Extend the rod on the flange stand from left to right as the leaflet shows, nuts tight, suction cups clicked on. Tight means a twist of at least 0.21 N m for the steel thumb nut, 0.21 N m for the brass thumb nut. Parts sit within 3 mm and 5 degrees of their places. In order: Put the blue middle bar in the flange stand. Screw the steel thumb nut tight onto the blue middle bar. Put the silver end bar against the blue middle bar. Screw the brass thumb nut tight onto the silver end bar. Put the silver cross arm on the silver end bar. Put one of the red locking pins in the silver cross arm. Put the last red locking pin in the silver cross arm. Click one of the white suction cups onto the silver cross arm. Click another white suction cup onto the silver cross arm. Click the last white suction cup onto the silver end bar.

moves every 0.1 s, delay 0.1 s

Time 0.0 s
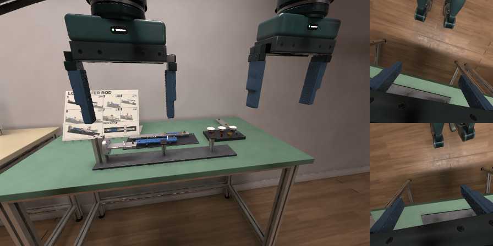C519 R544513313500600501403501477110e597489269 L480518304500600500403500478110e421498272 E486519

hold
R500498500 L500498500
R500494500e500494500 L500494500e500494500
R500488500e500487500 L500487500e499487500
R500482500e500481500 L500481500e500481500
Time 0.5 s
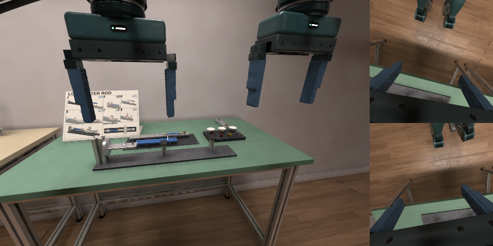C519 R544513313500600501403501477110e597490269 L480518304500600500403500478110e422499272 E486519

R500477500e499479500 L500477500e501479500
R500473500e498477500 L500474500e502477499
R500476500e499478500 L500476500e501478499
R500479500e500479500 L500480500e500479500
